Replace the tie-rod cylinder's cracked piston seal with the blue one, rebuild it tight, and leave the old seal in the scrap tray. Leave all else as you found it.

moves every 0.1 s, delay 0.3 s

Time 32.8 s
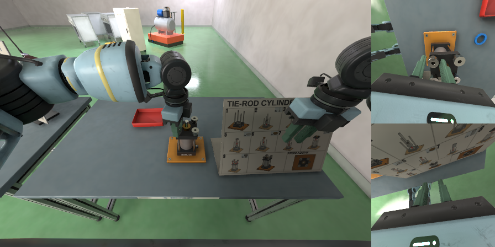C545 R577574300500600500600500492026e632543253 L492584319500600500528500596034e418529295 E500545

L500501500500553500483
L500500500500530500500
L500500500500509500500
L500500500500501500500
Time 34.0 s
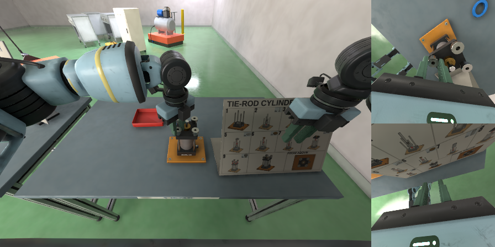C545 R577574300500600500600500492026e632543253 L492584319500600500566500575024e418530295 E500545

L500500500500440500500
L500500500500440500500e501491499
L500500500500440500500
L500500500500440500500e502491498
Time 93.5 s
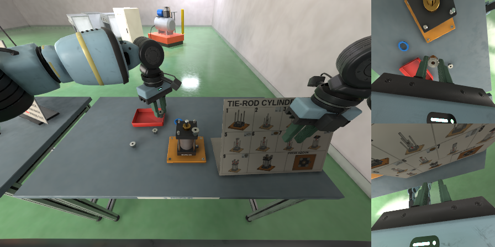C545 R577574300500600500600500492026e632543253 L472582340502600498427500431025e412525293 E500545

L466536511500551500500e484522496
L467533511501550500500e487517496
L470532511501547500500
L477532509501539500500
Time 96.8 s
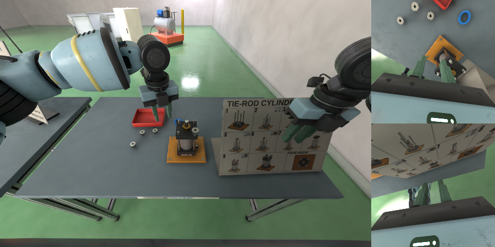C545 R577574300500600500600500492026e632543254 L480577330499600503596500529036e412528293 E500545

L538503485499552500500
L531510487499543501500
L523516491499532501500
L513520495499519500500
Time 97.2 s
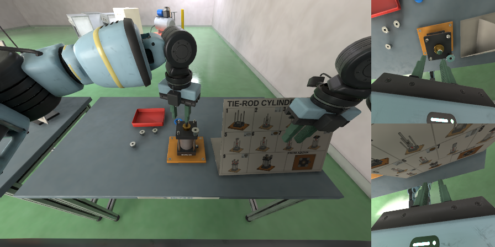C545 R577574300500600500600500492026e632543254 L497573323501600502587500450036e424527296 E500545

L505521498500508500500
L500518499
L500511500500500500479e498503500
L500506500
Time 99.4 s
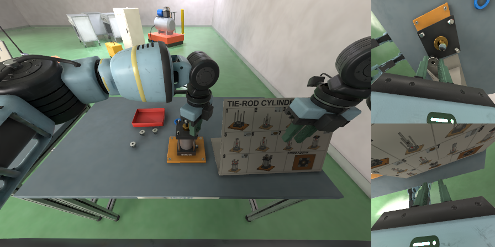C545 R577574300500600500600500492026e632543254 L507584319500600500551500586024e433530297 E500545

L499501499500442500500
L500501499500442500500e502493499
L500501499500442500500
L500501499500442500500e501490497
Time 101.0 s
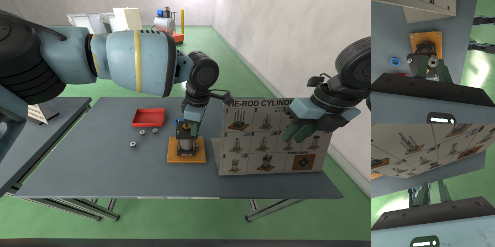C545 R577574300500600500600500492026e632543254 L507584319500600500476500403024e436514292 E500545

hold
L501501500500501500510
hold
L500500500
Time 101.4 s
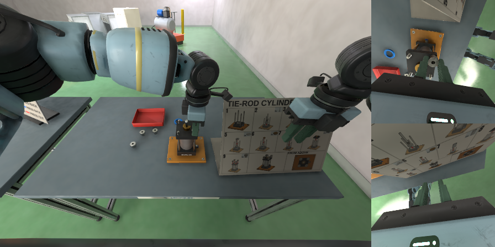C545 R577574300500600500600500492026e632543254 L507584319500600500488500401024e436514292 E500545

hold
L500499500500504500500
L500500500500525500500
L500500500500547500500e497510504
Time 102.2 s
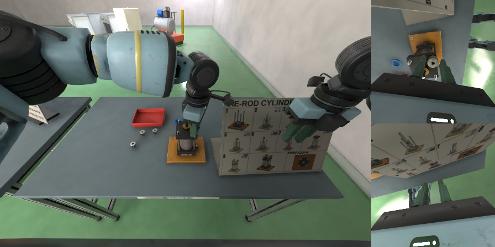C545 R577574300500600500600500492026e632543253 L507584319500600500453500412034e436516293 E500545

L500501500500560500500
L500500500500560500500e500507502
L500500500500560500500
L500500500500560500500
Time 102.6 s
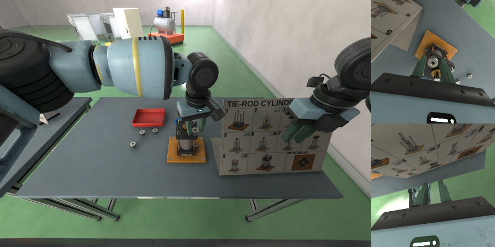C545 R577574301500600500600500492026e632543254 L507585319500600500402500482034e434521295 E500545

L500500500500560500500e500508502
L500500500501560500500
L500500500501560500500e499505501
L500501500500560500500
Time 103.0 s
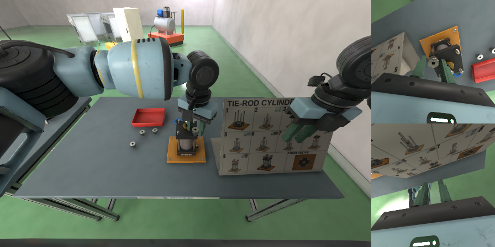C545 R577574300500600500600500492026e632543253 L507584319500600499418500557034e434525296 E500545

L500500500500560501500e501505501
L499500500500559501500
L500500500500560500500
L500501500500560500500e500505501
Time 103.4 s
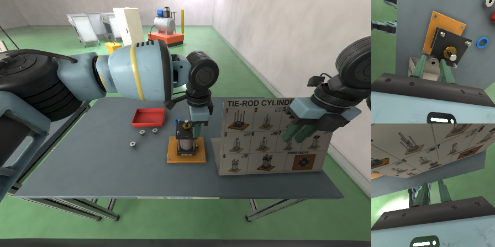C545 R577574300500600500600500492026e632543254 L507584319500600500505500600034e433528296 E500545

L500500501500559500500
L500499500500557500500
L500501500500557500500e498503500
L500501500500556499484
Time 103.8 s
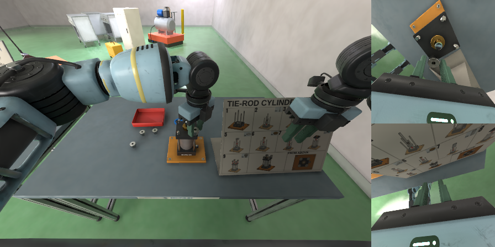C545 R577574300500600500600500492026e632543253 L507584319499600500581500559034e433531297 E500545

L500500500500538500500
L500500500500515500500
hold
L500500500500498500500
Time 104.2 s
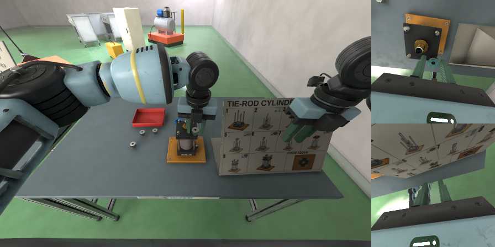C545 R577574300500600500600500492026e632543253 L507584319500600500599500488034e433533297 E500545

L500500500500481500493
L500500500500458500500e499495499
L500500500500446500500
L500500500500443500500
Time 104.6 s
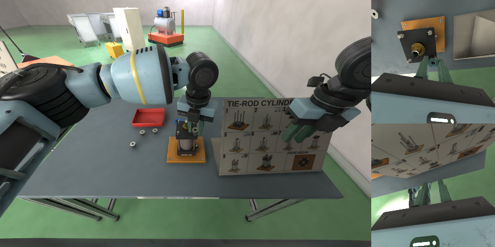C545 R577574300500600500600500492026e632543254 L507584319500600500594500466025e433533297 E500545

L500500500500442500500e500494499
L499500500500441500500
L499500500500440500500e501492499
L499500500500440500500
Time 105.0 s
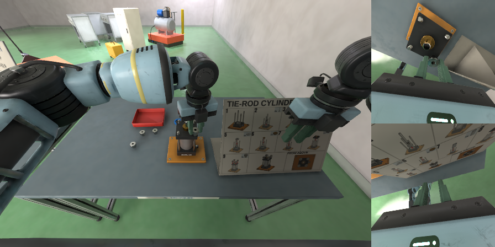C545 R577574301500600500600500492026e632543254 L507584319500600500593500536025e433532297 E500545

L499500500500440500500
L499500500500440500500e501494499
L499500500500440500500
L499500500500440500500e501490498
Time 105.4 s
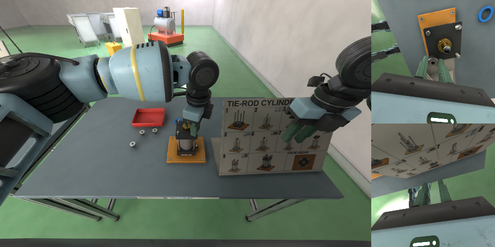C545 R577574300500600500600500492026e632543253 L507584319500600500530500595025e433529296 E500545

L499500499500440500500
L499500499500440500500e501492499
L500499499500440500500
L500499499500440500500e501490497
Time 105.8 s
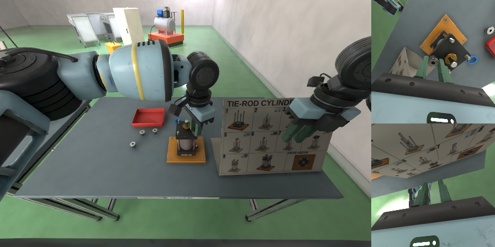C545 R577574301500600500600500492026e632543254 L507584319500600500445500583025e434526296 E500545

L500499499500440500500
L500499499500440499500e501489497
L500499499500440499500
L500499499500440499500e502487496
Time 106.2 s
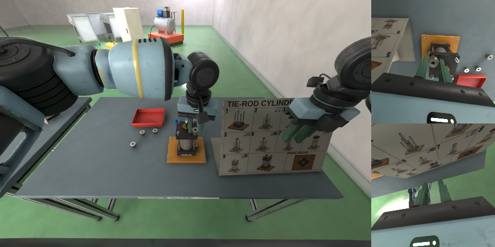C545 R577574301500600500600500492026e632543253 L507585319500600500400500508025e434523295 E500545

L500499499500440499500
L500499499500441499500e503486495
L500499500500456500500
L500499500500479500500
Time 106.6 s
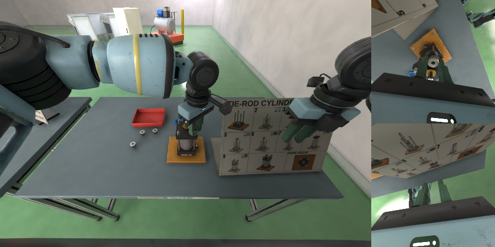C545 R577574301500600500600500492026e632543253 L507584319500600500424500435025e435518294 E500545

hold
hold
L500499500500501500510
hold
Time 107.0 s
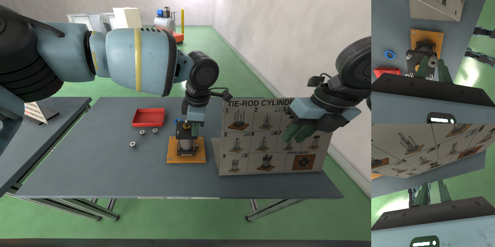C545 R577574300500600500600500492026e632543253 L507584319500600500486500401025e436514292 E500545

L500500500500500500500
hold
hold
L500500500500516500500
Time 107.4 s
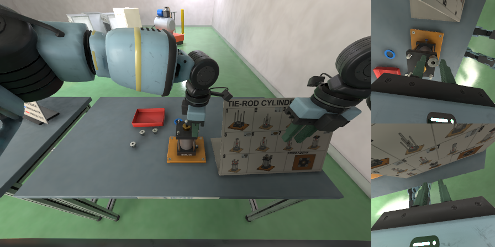C545 R577574300500600500600500492026e632543254 L507584319500600500487500401035e436514292 E500545

L500500499500540500500
L500500500500555500500e498510504
L500500500500559500500
L500500500500560500500
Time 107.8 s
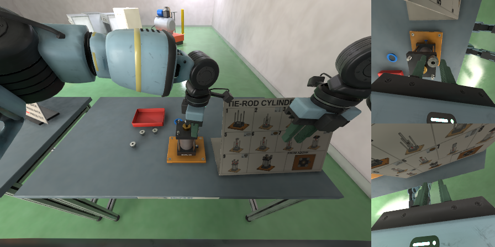C545 R577574300500600500600500492026e632543254 L507584319500600500470500405035e436515292 E500545

L500501500500560500500e498510503
L500500500500560500500
L500500500500560500500
L500500500500560500500e498509502
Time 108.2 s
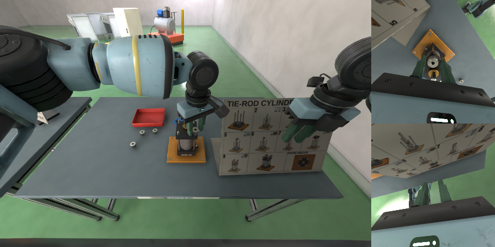C545 R577574301500600500600500492026e632543254 L507584319500600499407500463035e434520294 E500545

L500500500501560500500
L500500500501560500500e498505501
L500500500500560500500
L499500500500560501500
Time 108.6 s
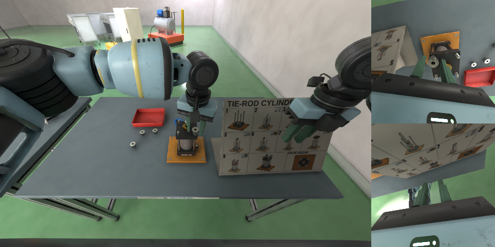C545 R577574300500600500600500492026e632543253 L507584319500600499413500549035e434524295 E500545

L499501500500559501500e499507501
L500501500500560500500
L501500500500560500500
L500501500500560500500e500504501
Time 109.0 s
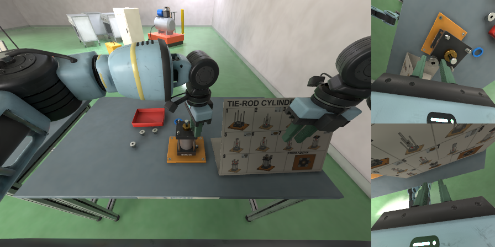C545 R577574300500600500600500492026e632543253 L507584319500600500484500599035e433527296 E500545

L500499500501560500500
L500499500501559500500
L500500500500558500500e500506501
L500501500500557500500
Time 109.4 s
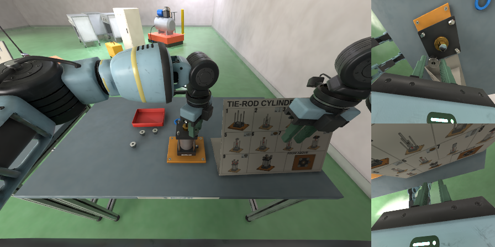C545 R577574300500600500600500492026e632543253 L507584319500600500567500574035e433530297 E500545

L500500500500557500500e499502500
L500500500500547500483
L500500500500524500500
L500501500
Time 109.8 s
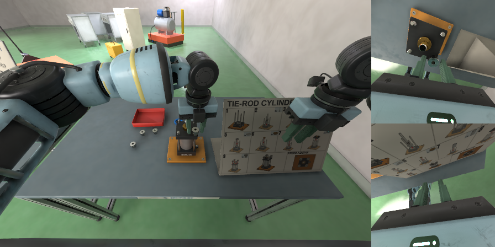C545 R577574300500600500600500492026e632543253 L507584319500600500600500507035e433532297 E500545

hold
L500501500500489500500
L500501500500467500500
L500501500500450500500e500494499
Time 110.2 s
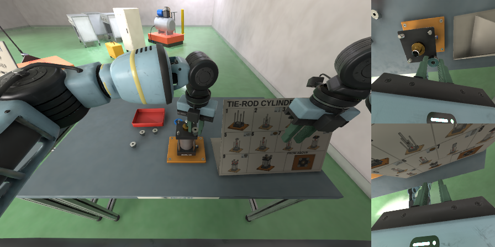C545 R577574301500600500600500492026e632543254 L507584319500600500594500465025e433533297 E500545

L500501500500443500500
L499501500500442500500
L499500500500441500500e499494499
L499500500500440500500
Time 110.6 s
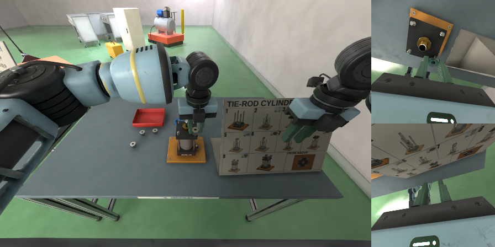C545 R577574301500600500600500492026e632543254 L507584319500600501598500517024e433532297 E500545

L499500500500440500500
L499500500499440500500e502493499
L499500500499440500500
L499500500500440500500
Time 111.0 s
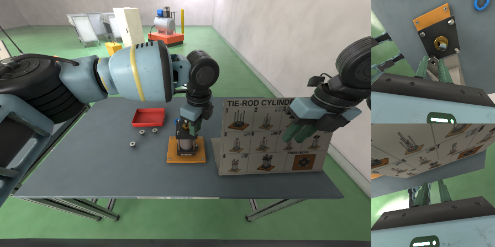C545 R577574300500600500600500492026e632543253 L507584319500600501549500587024e433529296 E500545

L499500500500440500500e499492498
L499500499500440500500
L499500499500440500500e501492499
L499500499499440500500
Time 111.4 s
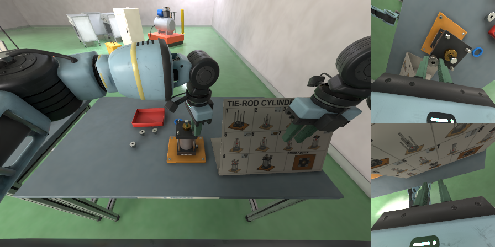C545 R577574300500600500600500492026e632543253 L507584319500600500462500593024e433527296 E500545

L499500499499440500500e501490497
L500500499500440500500
L500500499500440500500
L500500499500440500500e502490497
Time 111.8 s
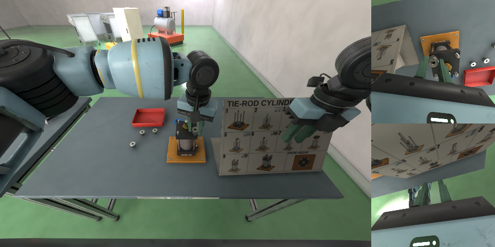C545 R577574300500600500600500492026e632543253 L507584319500600500404500528024e434524295 E500545

L500500499500440500500
L500500499500440499500e502487496
L500500499500441499500
L500500499500448500500
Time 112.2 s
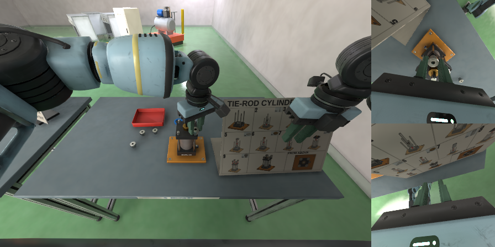C545 R577574300500600500600500492026e632543253 L507584319500600500418500442024e435520294 E500545

L500500500500470500500e503492497
L500500500500490500500
hold
hold
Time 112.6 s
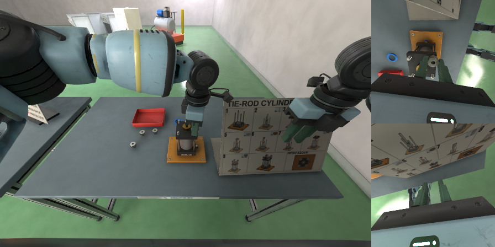C545 R577574301500600500600500492026e632543253 L507584319500600500484500401024e436515293 E500545

L500500500500500500510
hold
hold
hold
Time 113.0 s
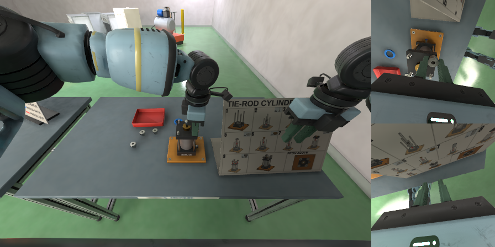C545 R577574301500600500600500492026e632543253 L507584319500600500487500401026e436514292 E500545

L501500500500508500500
L501500500500530500500
L500500500500550500500
L499500500500558500500e497511504
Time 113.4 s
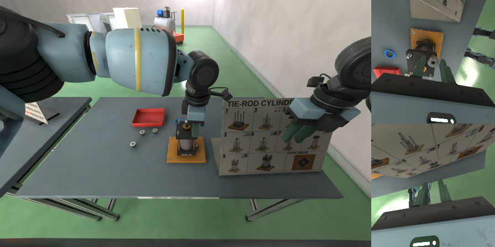C545 R577574301500600500600500492026e632543254 L507584319500600500486500401034e436514292 E500545

L499500500500560500500
L500500500500560500500e498510503
L500501500500560500500
L500501500500560500500e499510503
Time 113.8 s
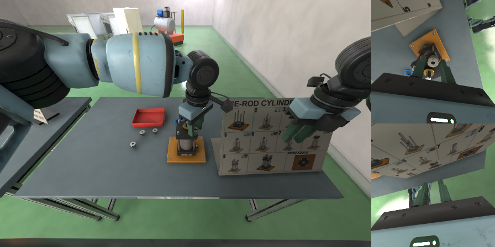C545 R577574300500600500600500492026e632543253 L507584319500600500424500435034e435518294 E500545

L500500500500560500500
L500500500500560500500e499507502
L500501500500559500500
L500500500501559500500
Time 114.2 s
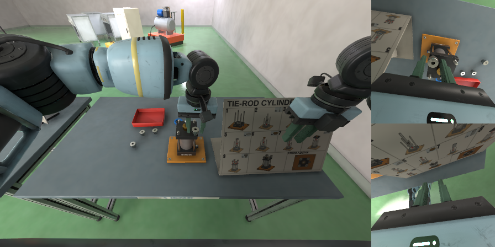C545 R577574300500600500600500492026e632543254 L507584319500600500402500520034e434523295 E500545

L499500500501560500500e498505501
L500500500500560500500
L500500500500560501500
L500501500500560501500e501505501
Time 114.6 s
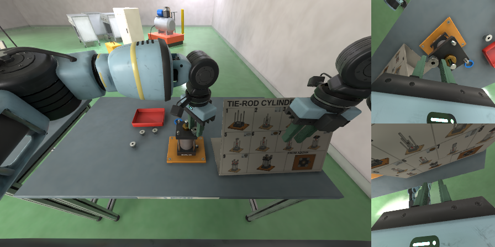C545 R577574300500600500600500492026e632543253 L507584319500600500454500589034e433527296 E500545

L500500500500560500500
L500500500500560500500
L500500500500560500500e500506501
L500500500500558500500
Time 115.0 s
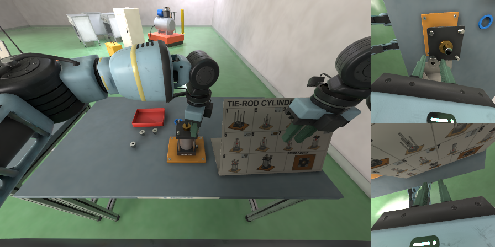C545 R577574300500600500600500492026e632543253 L507584319499600500541500591034e433529296 E500545

L500500500500552500483e498503500
L500500500500531500500
hold
L500500500500501500500
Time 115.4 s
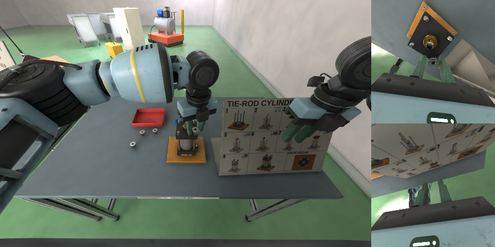C545 R577574300500600500600500492026e632543253 L507584319500600500596500527034e433532297 E500545

L500500500500495500500
L500500500500473500500
L499499500500451500500e499494499
L499499500500442500504
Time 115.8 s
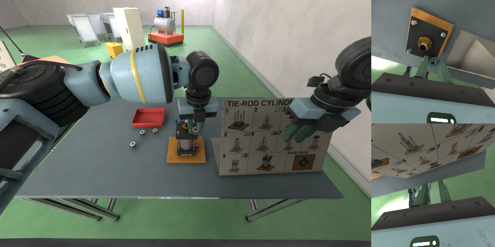C545 R577574300500600500600500492026e632543254 L507584319500600500599500511024e433532297 E500545

L499499500500440500500
L499499500500440500500e502491499
L499499500500440500500
L499499500500440500500
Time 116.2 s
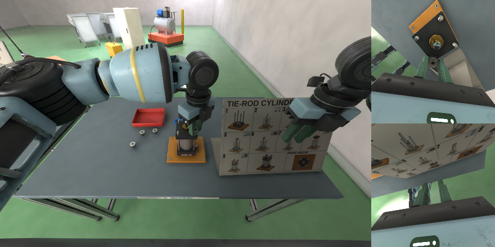C545 R577574300500600500600500492026e632543253 L507584319500600500569500573024e433531297 E500545

L499499500500440500500e501494499
L499499500500440500500
L499499500500440500500e501489498
L499499500500440500500
